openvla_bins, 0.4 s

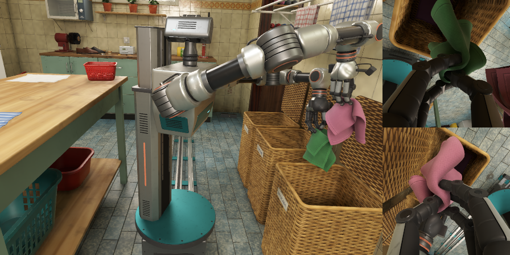R 562 -100 897, 20 90 39, -84 36 -41, 5, tips 0 -11 143, 23 -1 144, 0 11 147, -23 -6 144. L 550 14 1072, -5 100 7, 41 9 -91, 0, tips 0 5 142, 23 13 140, 0 -13 149, -23 12 140. Base. Camera 1151, 4 -94 -35

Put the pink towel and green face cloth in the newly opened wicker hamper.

130 192 156 118 90 108 0 128 128 128 128 128 128 128 128 128 128 128 128 126 184 150 140 150 125 0 128 128 128 128 128 128 128 128 128 128 128 128 128 128 128
